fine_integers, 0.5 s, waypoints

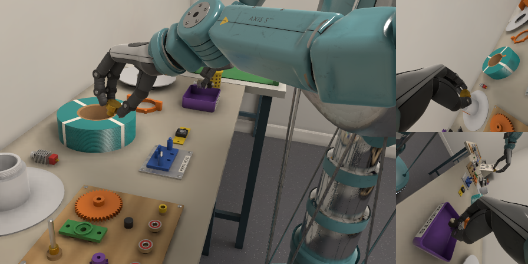R 318 -353 74, 34 -14 -93, 39 92 0, 9, tips 16 27 124, 18 58 126, 7 45 63. L 519 121 198, 36 -10 -93, -70 62 -34, 18, tips 15 -29 124, 21 -63 125, 4 -62 125. Base. Camera 443 686 450, -10 -88 -46, -99 7 9
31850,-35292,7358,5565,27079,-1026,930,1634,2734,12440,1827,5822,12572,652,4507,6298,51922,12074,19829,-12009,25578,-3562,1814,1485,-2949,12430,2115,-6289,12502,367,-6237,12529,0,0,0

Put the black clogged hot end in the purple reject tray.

31816,-35490,7258,5556,27081,-1043,0,1952,4766,11826,1927,3722,11672,654,4513,6295,51888,12058,19831,-12007,25576,-3560,331,1636,-4231,12060,2055,-5467,12241,384,-5841,12414,-21,-6,-1
